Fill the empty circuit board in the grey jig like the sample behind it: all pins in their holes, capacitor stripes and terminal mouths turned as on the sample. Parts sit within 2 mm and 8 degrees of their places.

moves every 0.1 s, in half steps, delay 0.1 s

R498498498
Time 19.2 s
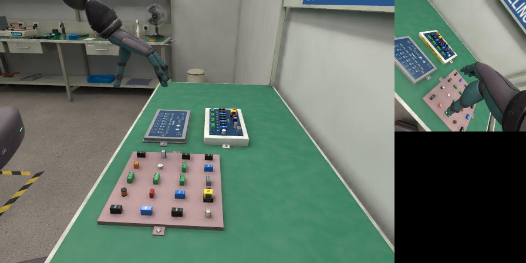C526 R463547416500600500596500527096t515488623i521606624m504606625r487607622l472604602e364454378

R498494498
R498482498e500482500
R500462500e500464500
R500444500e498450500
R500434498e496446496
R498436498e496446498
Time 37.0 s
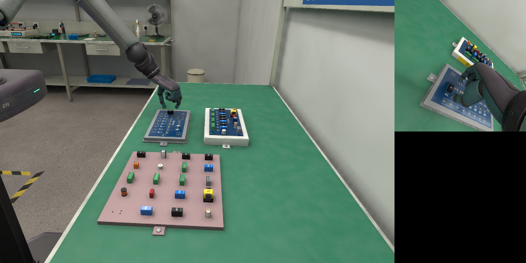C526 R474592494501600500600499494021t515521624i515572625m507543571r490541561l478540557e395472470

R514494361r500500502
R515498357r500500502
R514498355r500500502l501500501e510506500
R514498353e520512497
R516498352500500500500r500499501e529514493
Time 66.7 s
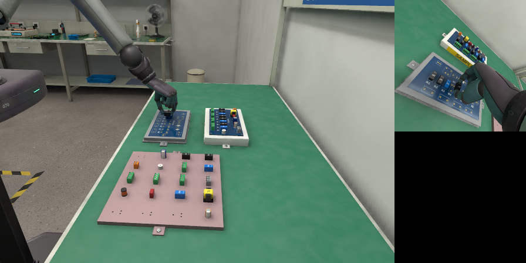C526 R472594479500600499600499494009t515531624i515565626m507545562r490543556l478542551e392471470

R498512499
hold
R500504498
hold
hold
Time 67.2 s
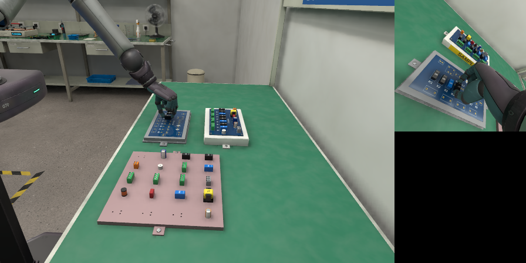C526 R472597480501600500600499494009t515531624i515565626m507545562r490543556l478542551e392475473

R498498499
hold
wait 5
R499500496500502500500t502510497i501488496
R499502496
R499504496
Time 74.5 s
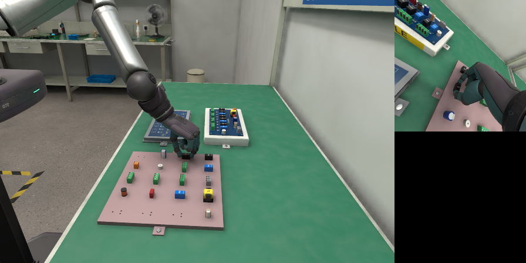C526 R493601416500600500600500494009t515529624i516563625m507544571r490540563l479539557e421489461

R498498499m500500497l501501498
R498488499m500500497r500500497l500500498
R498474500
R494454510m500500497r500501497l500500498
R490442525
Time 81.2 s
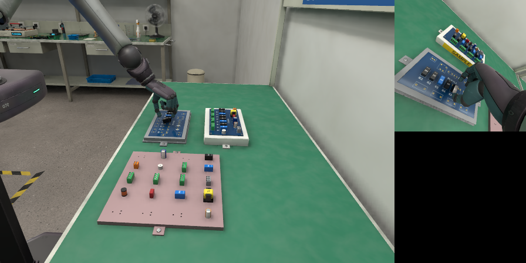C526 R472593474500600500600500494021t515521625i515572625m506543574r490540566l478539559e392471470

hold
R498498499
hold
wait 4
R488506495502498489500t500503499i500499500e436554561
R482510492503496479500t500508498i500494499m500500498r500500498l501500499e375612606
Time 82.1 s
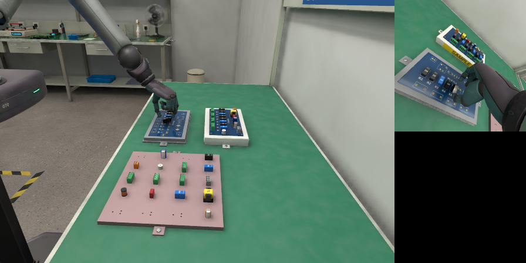C526 R472594473500600500600500494021t515521625i515572625m506543574r490540566l478539559e391471471

R480510495504494466500t500502500i500499500m500501500r500499500l501500500
R487506499504492458500t500504500i500496500m500500499r500500499l500500499
R494504501506490455500t500497501i500502501m500500501r500500501l500500501
R501506504504492466500
R503508503e432620516
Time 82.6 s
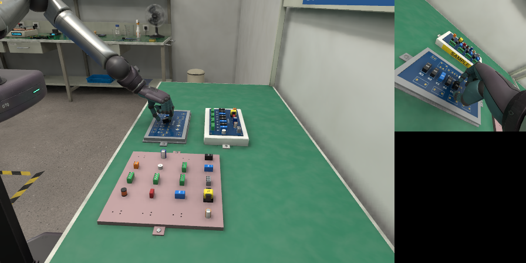C526 R470597472519598502598481498015t515526624i515570625m506543573r490540565l479539559e364501491

R504510501502498491500
R504510499t500499500
hold
hold
hold
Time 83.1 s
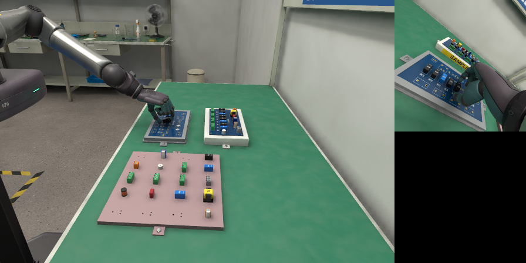C526 R471598473527596504596473500019t515523624i515571626m506543574r490540566l479539560e356517493

R498500499t500502500i500497500
Rt500505500i500494500
hold
Rt500504500i500494500
Rt500504500i500494500
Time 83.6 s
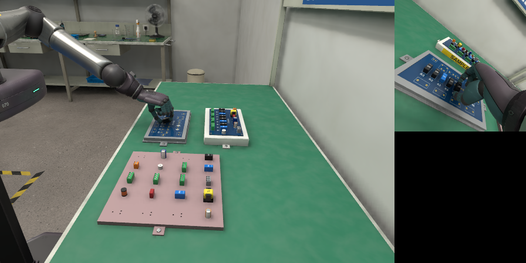C526 R471598473527596504596473500013t515527624i516567626m506543574r490540566l479539560e356517493

Rt500504500i500499499
Rt500501500i500496499
Rt500505499i501491498m500500499r500500499l500500499
Rt501509497i502487497m500500497r500500497l500500497
Rt501511497i502486496l501500497
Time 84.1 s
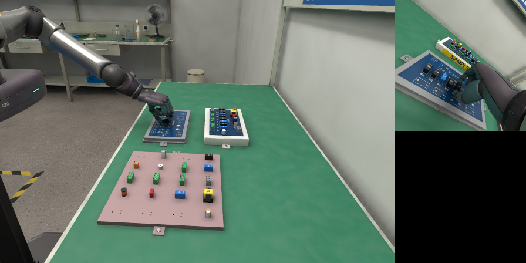C526 R471598473527596504596473500010t515529625i515565626m506543574r490540566l479539560e356517493

Rm500500497r500500497
Rm500500497r500500497l501501498
Rm500500497l501500498
Ri502488496m500500497r500500497l500500498
Rm500500497r500500497l500500498
hold
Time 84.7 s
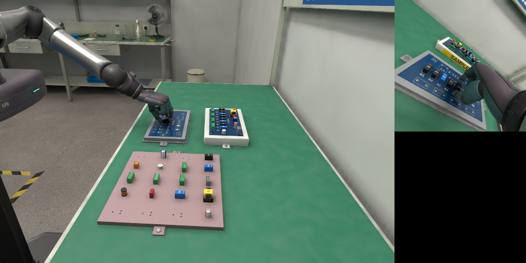C526 R471598473527596504596473500009t515529624i516563626m506544568r490540560l479540555e356517493

Rm500500497r500501497l500501498
hold
hold
R501500498500502508500t501511497m500501498r499501499l500501499
R504500499498504519500
R508500498496506528500
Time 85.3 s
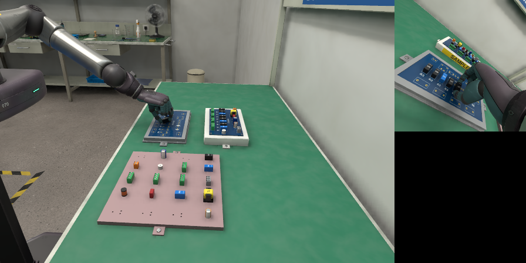C526 R471599473524597504597476499009t515530624i516564625m506545563r490541557l478541552e359513493

R508500500497506530500r500502499
R508500500497506530500
R506500501496504528500
R506500501497504523500
R506498501498502517500
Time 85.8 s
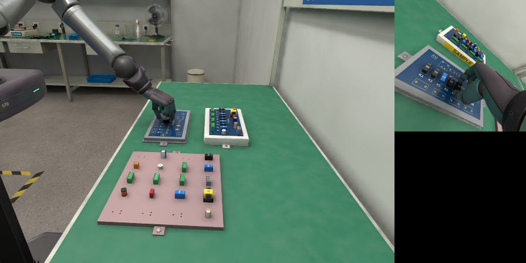C526 R472599473506600501600494495009t516530624i516564626m506545563r490543556l478542551e377490486

R504496501498502511500
hold
hold
hold
hold
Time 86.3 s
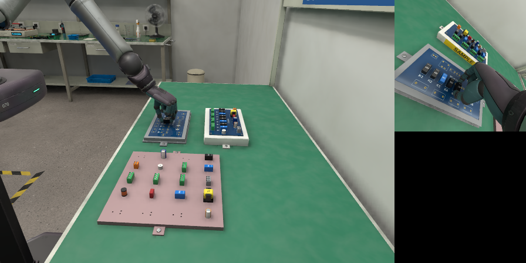C526 R472599473500600500600500494010t515529624i516564625m506545563r490543556l478542551e390478476

hold
R498500499
hold
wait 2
R498506499t502517494i503482494m500500501
R498510499t503524491i504475490
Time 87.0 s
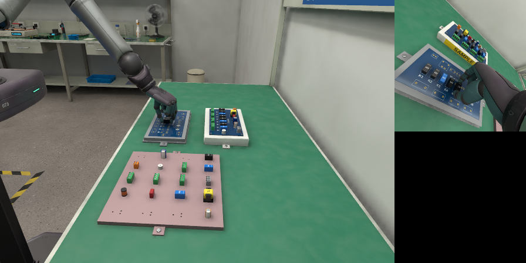C526 R472599473500600500600500494010t515529624i516564625m506545563r490543556l478542551e390478476

R498514499t503524491
R498514499i503474490m500500499
hold
hold
hold
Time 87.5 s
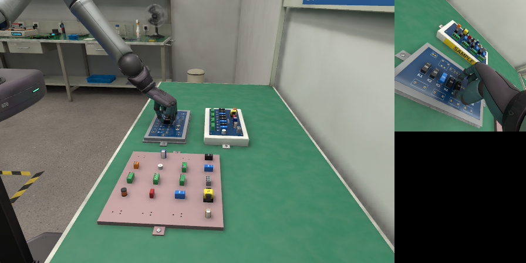C526 R473600473500600500600500494008t517530623i522563626m506545563r490543556l478542551e390480477

hold
R497504505t500512497i497485495
R497498505t500501500i499500500
Rt500498500i501502500
Rt501497500i503504500
R498496500
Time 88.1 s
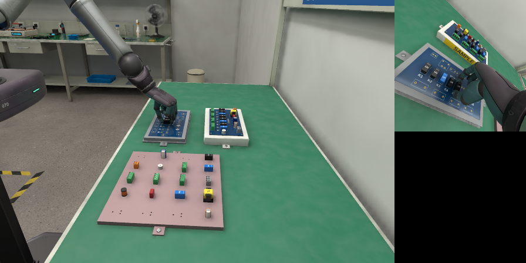C526 R473600473500600500600500494011t517528624i522565626m507545562r490543556l478542551e390479477

R498494499t500498500i500502500m500500501
R499492496i499501500m500500502r500499501l500499501
R499490496t499498500i496502500m500499506r500499502l500498504
Rt498498500i495502500m500500506r500498506l500499503
Ri495502500m500500506r500499504l501498503
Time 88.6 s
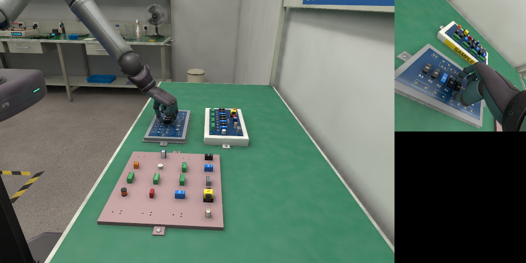C526 R472599473500600500600500494015t517525624i522568626m507544565r490542557l478540553e390478476

Rm500500505r500497504l501499504
Ri497500500m500499504r500498503
Rm500499503r500499503l500501503
Rl500500502
hold
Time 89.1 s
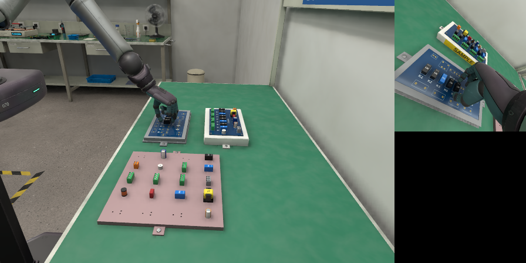C526 R473599473500600500600500494017t516524624i516570626m507543574r490539564l478539559e390477476

Rr500501501
Rr500501501
Rr500501501
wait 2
R498500499t499503501i500493500
R496502501
Rt500504500i500493499
Rt500506500i500497499
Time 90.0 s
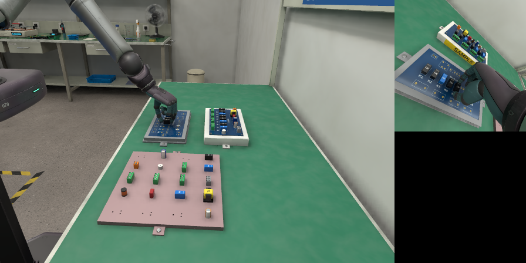C526 R473599473500600500600500494012t515526625i515564626m507543574r490540566l478539559e390478476

hold
Rt500503499i500495499
Rt501506498i502490498m500500498r500500499l501501499
Rt501510497i502485496m500500497r500500497l501501497
Rm500500497
Rt501511497i502487496m500500497r500500497l501500497
Rt502513496i503485495m500500497r500500497
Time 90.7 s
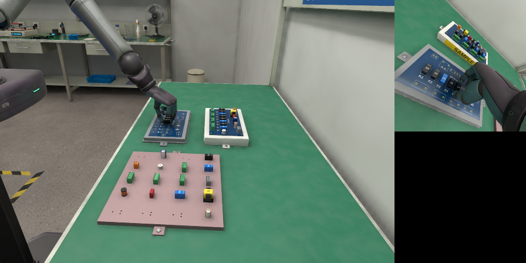C526 R473599474500600500600500494009t515528624i515563626m507543571r490540563l479540557e390478476

R498504499t502521493i504477491m500500497l500500498
R498510499t503524491i505474489m500500497r500500497l500500498
R498512499m500500497l500500498
R498514499m500500497r500501497l500501498
Rm500500497l500501498
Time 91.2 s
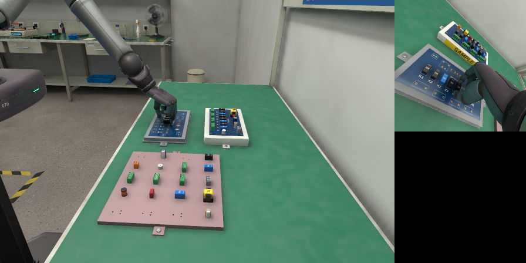C526 R473599474500600500600500494008t515529624i515562625m507543567r490540559l479540554e390479477

hold
R496512499m500501498r499501499l500501499
hold
hold
R496504499t502519494i503482493r500501499
R496500499t501506498i501494498r501500500
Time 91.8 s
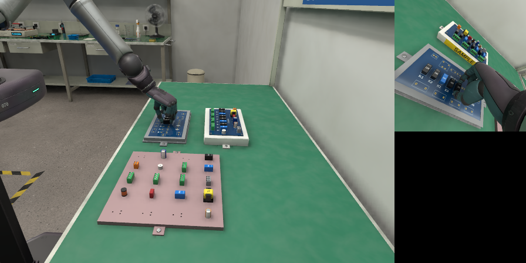C526 R473600474501600500600499494009t515528624i515561625m507544563r490542557l478542552e390480477

R496498499t500499500i500501500
R498496499t500496500i500502500r500499500
R498484499t500495500i500504500
R499470494t500493500i500508500m500499505r499499504l501498503
R501454479t500496501m500499506r500499504l500499503
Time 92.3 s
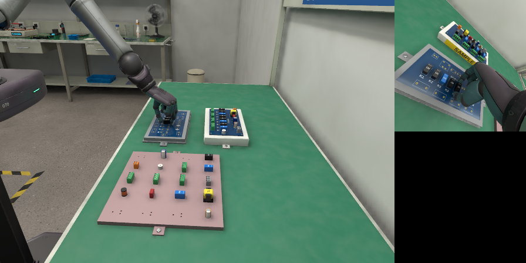C526 R472598474500600500600500494018t515523624i515568625m507544564r490541558l478541552e390477475

R506446455t500499501i500504500m499500506r500501505l500498505
R512458421m499500506r500500505l500499504e503474479
R518474389m500500505l501499504e499512506
R521488365r500499503e506542525
R523494355m500500502r500500502
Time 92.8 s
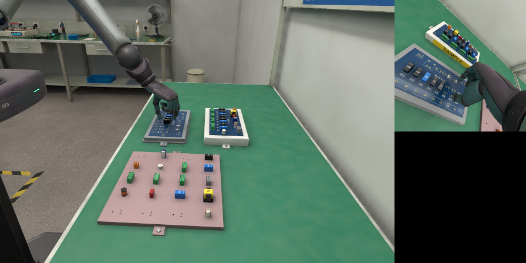C526 R475591458500600500600500494021t515522625i515572625m507543573r490540565l479539559e391473473

R525496350l500500501
R527496347
R525498346
R525498346
R525498346
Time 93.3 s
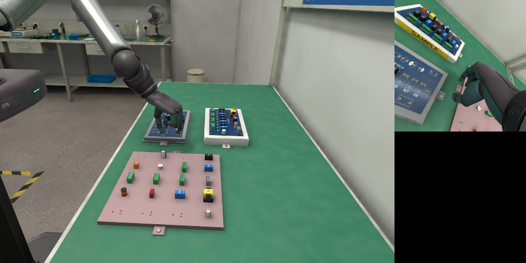C526 R480591432500600500600500494020t515522625i515572625m506543574r490540566l479539560e399482474

R525498348
R525498346
R525498346
R523498346
R523498348
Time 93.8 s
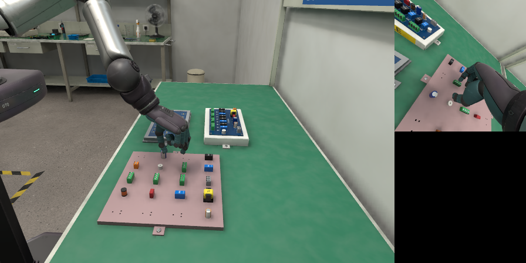C526 R485591402500600500600500494020t515522625i515572625m506543574r490540566l479539560e418489464

R521500357
R520502372
R514512396
R510524423
R505528453
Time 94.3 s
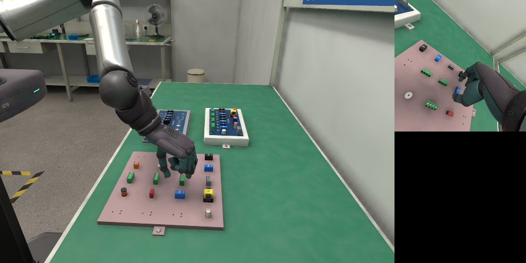C526 R490592376500600500600500494020t515522625i515572625m506543574r490540566l479539560e434494446

R503526477
R500520490
hold
R498508499
hold
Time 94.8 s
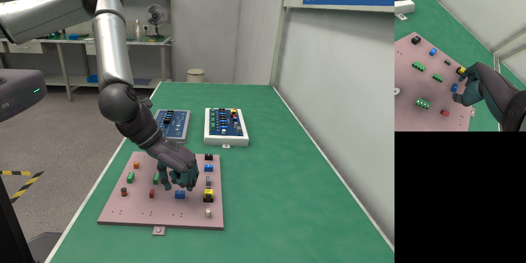C526 R490596372500600500600500494020t515522625i515572625m506543574r490540566l479539560e438498441

hold
hold
hold
R498512499t500506500i500496500
R498524500
R498526500t500506500i500496500
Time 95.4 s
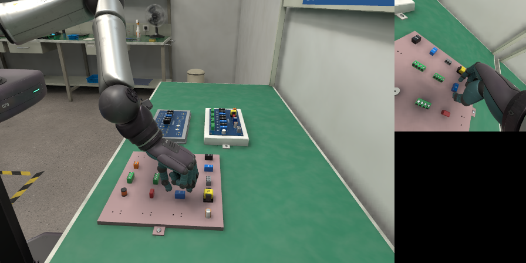C526 R490598372500600500600500494017t515525625i515570625m506543574r490540566l479539560e438499441

R500518500t500505500i500496500
Rt500505500i500496500
Rt500505500i500496500
Rt500502499i500498499
R498500499t501506498i501494498m500500499r500500499l500500499
Rt501511496i501490497m500500497r500500497l501500497
R498500499i501489498
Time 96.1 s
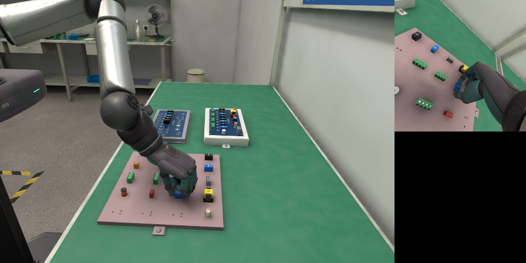C526 R491601372500600500600500494009t515530624i515566625m506543574r490540566l479539559e439501440

Rm500500497r500500497l501501497
Rm500500497r500500497l501500497
Ri502490497m500500497l500500498
Rm500500497r500500497l500500498
R498492499
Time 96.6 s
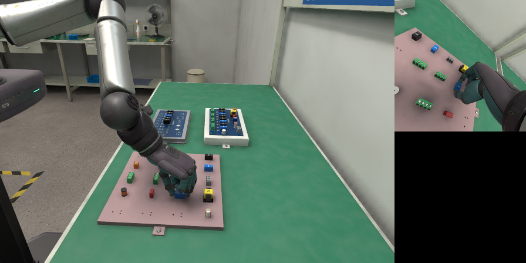C526 R491601372500600500600500494008t515531624i515566625m506543569r490540561l479539555e439501440

R498480499i501490497m500500497r500501497l500501498e495492505
R496460509e487478513
R494444524m500500497r500501498l500501498e476462526
R488442552e460450547
R482454589e443450569
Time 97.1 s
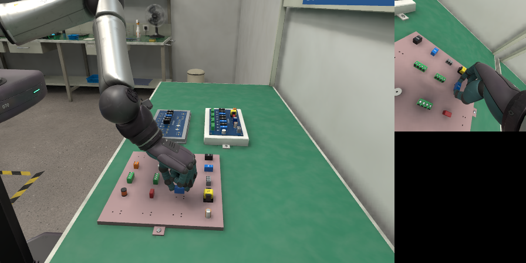C526 R490596374500600500600500494008t515531624i516566625m506543565r490541557l479540552e437498442

R475470617m500501499r499501499l500501499e428456587
R471484637e416464596
R467492646
R468498648
R466500650
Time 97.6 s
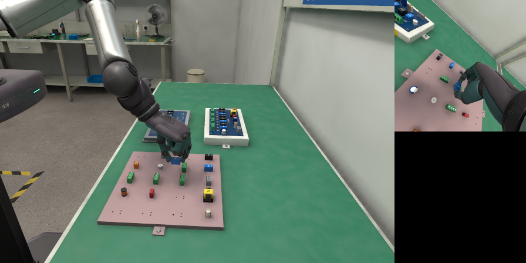C526 R486590396500600500600500494008t515531624i516566625m506544563r490542556l478542551e424490458

R468500650502502500500
R466500650
R466498650
R466498648
R468498650500502500500
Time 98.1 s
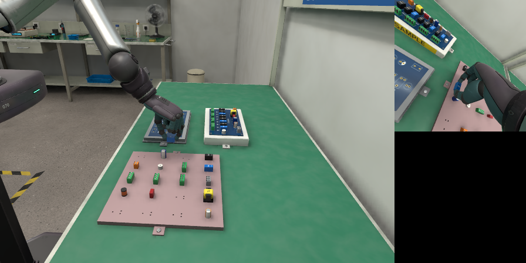C526 R480590426500600500600500493008t515531624i516566625m506544563r490542556l478542551e404483472

R468498648
R468498648
R469500637
R474506622
R479516593
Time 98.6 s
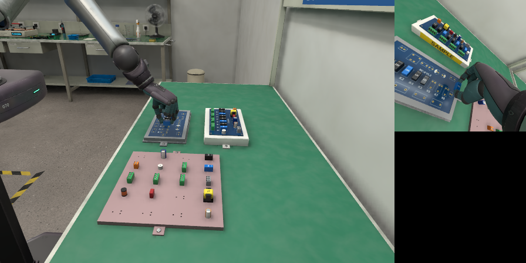C526 R474590455500600500600500492008t515531624i516565625m506544563r490542556l478542551e389474474

R487528559
R492532529
R496530509
R498520500
R498512499
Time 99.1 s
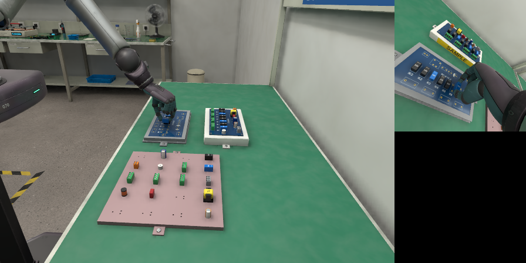C526 R472595467500600500600500492008t515531624i516565625m506544563r490542556l478542551e388476475

hold
hold
hold
hold
hold
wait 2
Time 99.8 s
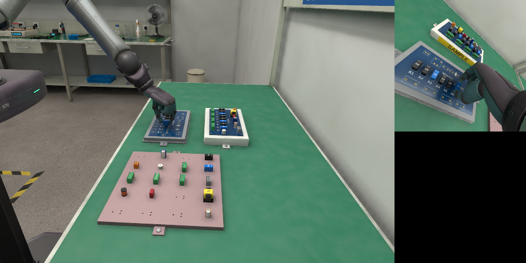C526 R472597468500600500600500492008t515531624i516565625m506544563r490542556l478542551e387478477

R500502498
R500504498
R500506498
R498506499
R498506499
R498506499
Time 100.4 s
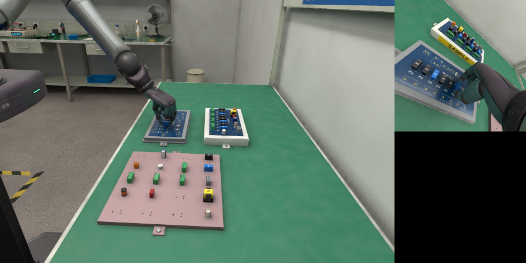C526 R472598468500600500600500492008t515531624i516565625m506544563r490542556l478542551e387480478

R498506499
hold
hold
hold
hold
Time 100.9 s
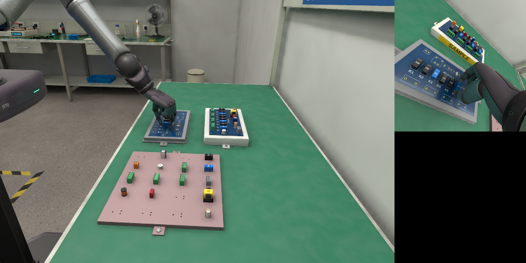C526 R472599468500600500600500492008t515531624i516565625m506544563r490542556l478542551e387481479

R498506499t502517495i502484495r500501500l500500501
R498512499t503523492i504477492
R498514499t503524492m500501500
R498514499l501500500
R498514499t503524491
hold
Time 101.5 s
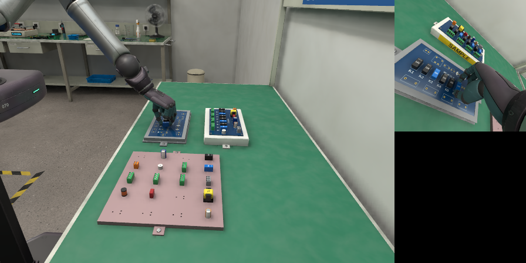C526 R472599468501600500600499492008t515531624i518564625m506545563r490543556l478542551e386483480

hold
hold
R498506499t501512497i500488497
R498500499t500499500i500499500
R498498499t500498500i500502500
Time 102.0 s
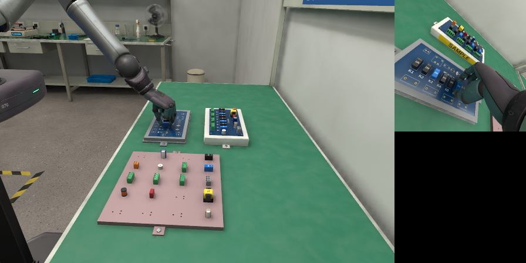C526 R472599468501600500600499492008t515531624i518565625m506545563r490543556l478542551e386483480

R498496499t500496500i501504500
R499484496t500492500i500505500m500499503r500499502l500499501
R501468494i498506500m500499507r500498504l500498504
R510454483i497502500m500498507r500499503l500499503
R521448466m500500506r500497504l501499506
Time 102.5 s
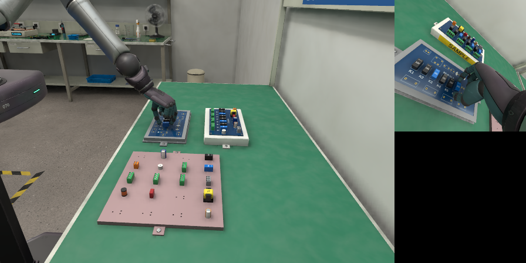C526 R472598467500600500600500492019t515523624i517571625m506544566r490541558l478541553e387480478

R543458438m500500504r500499505l501499504e546460454
R561474411m500500503l501499504e559490465
R575488391r500501503
R582496381500498500500m500500501
R585498377
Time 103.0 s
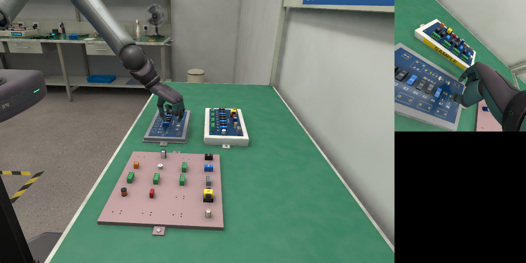C526 R481591456500600500600500492020t515522624i515571625m506543573r490540565l479539559e396474470

R587498374r500500501
R587498374500498500500
R583498377
R579498384m500500501
R571500394
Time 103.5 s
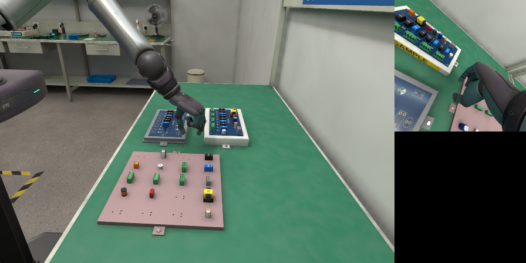C526 R500591429500600500600500494020t515522624i515571625m506543574r490540566l479539560e417481460

R558512416
R542522436
R524528461
R511526479
R504518491
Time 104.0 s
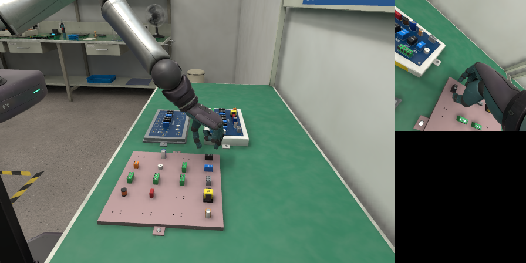C526 R509594416500600500600500494020t515522624i515571625m507543574r490540566l479539560e426486453

R499512496
R500506498
hold
hold
hold
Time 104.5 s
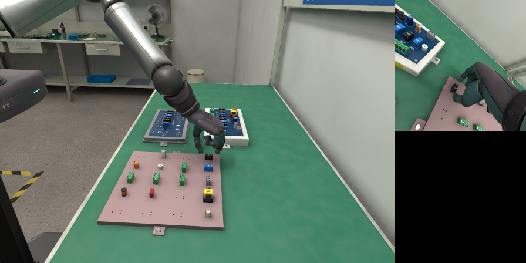C526 R510597415500600500600500494020t515522624i515571625m507543574r490540566l479539560e427489453

R498512499500498500500t500504500i500496500
R496524501
R496526501t500504500i500496500
R496518501t500504500i500496500
Ri500496500
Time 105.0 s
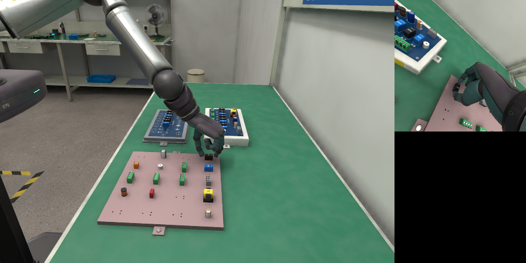C526 R510600415500600500600500495014t515526624i515567625m507543574r490540566l479539560e428491453

R498502499t500503500i500496500
Rt500503500i500498500
Ri500497499m500500499
Rt501507498i501493498m500500497r500501498l500501498
Rt501510497i502489497r500500497l501500497
Rm500500497r500500497l501500497
Rt501510497i501489497m500500497r500500497l501500497
